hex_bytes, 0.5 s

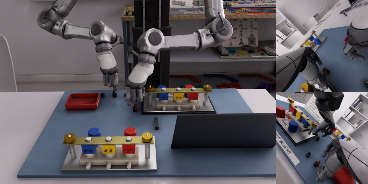R -112 462 882, 0 100 0, 28 -1 -96, 20, tips 16 26 122, 18 76 124, 7 47 80, -11 43 71. L -19 467 770, 0 100 0, 45 0 89, 19, tips 16 -26 122, 17 -75 124, 6 -47 80, -11 -44 71. Base. Camera 518, -1 48 88, 100 2 0

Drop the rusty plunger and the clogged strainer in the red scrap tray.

81380183F800800800D158078198018007E78008008008008008008007F37F883B800800800D2B8017E48007FF823800800800800800800800800800800
